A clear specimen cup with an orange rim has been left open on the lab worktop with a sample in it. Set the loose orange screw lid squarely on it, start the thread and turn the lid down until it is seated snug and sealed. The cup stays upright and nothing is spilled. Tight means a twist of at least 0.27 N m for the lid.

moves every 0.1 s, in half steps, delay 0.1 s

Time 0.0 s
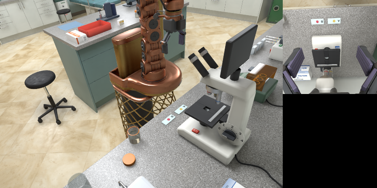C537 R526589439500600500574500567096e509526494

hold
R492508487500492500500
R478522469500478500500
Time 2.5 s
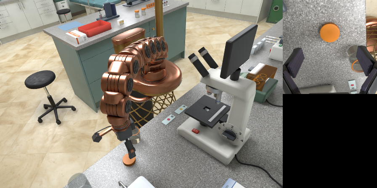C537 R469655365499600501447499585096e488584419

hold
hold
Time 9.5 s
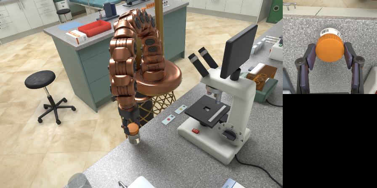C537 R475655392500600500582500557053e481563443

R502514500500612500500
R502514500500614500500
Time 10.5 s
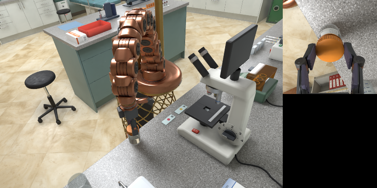C537 R475655391499600500516500401053e487561441

R500514500500614500500
R498512500500614500500
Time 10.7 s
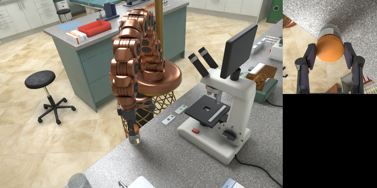C537 R475655391499600500475500403053e489562441

R498512500500606500500
R498508500500568500500
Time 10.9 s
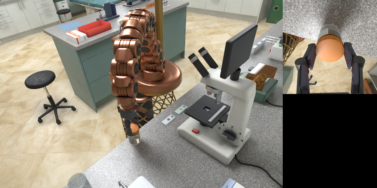C537 R475655391500600500440500420053e489562441

R500502500500526500515
R500500502
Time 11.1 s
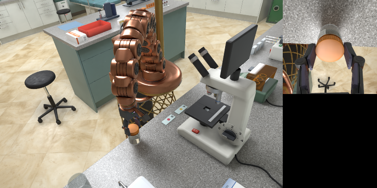C537 R475655391500600500432500427054e490562441

R500500502
hold
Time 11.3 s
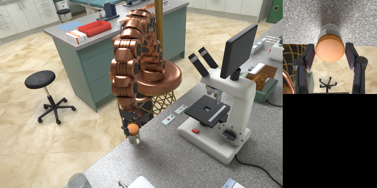C537 R475655391500600500432500427067e490562441

hold
hold
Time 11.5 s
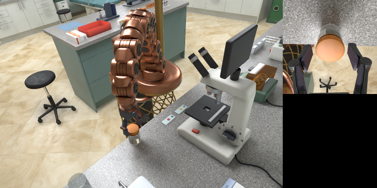C537 R475655391500600500432500427068e490562441

R500498500500498500500
R498484502500486500500
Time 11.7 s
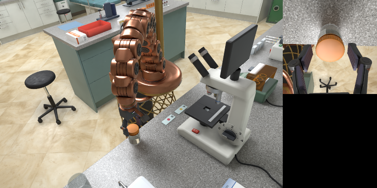C537 R475655391500600500432500427068e490562441

R498470502500466500500
R500476502500436500500
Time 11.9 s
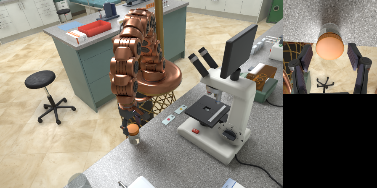C537 R475652391500600500440500420068e489560442

R500490502500410500464
R500500500500398500500
